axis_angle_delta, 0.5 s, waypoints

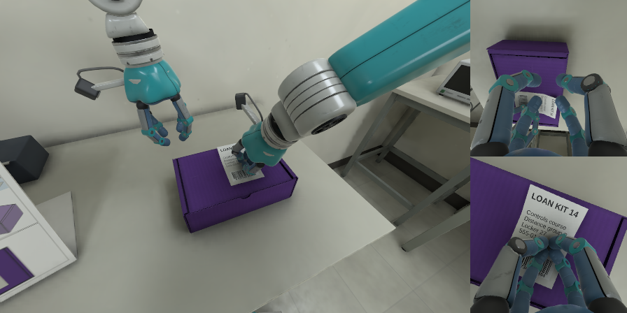R 441 -42 89, 40 31 -86, -2 -94 -35, 6, tips 0 -10 123, 10 0 123, 0 10 123, -9 0 123. L 442 103 168, -4 -9 -99, 42 90 -10, 30, tips 0 21 123, 21 0 123, 0 -22 123, -22 0 123. Base. Head -3 44. Camera 157 -4 376, 72 -3 -69, -5 -100 0

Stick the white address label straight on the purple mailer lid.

right position: -1.8 0.8 -0.7; rotation: 0.08 0.98 0.20 0.5; gripper: 1.7; thumb: 0.0 0.0 0.0; index: 0.0 0.0 0.0; middle: 0.0 1.1 0.5; ring: -1.2 0.0 0.5
left position: 0.1 0.0 -0.1; rotation: -0.52 0.85 -0.06 0.1; gripper: 3.0; thumb: 0.0 -0.1 0.0; index: -0.1 0.0 0.0; middle: 0.0 0.0 0.0; ring: 0.0 0.0 0.0
base: 0.0 0.0 0.0
